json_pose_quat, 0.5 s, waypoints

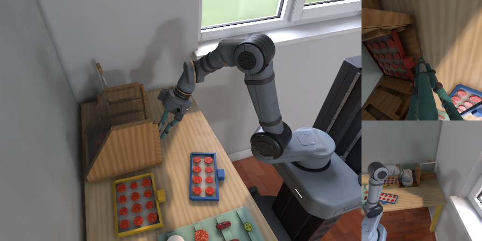R 536 -285 50, 48 -1 -87, -76 -50 -42, 18. Base. Camera 648 413 768, -21 -71 -68, -95 30 -2
{"arm": {"position": [0.536, -0.285, 0.050], "rotation": [0.121, -0.839, 0.484, -0.219], "gripper": 0.018}, "base": [0.000, 0.000, 0.000]}

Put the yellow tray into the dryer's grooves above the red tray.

{"arm": {"position": [0.497, -0.197, 0.077], "rotation": [0.002, -0.843, 0.501, -0.197], "gripper": 0.048}}
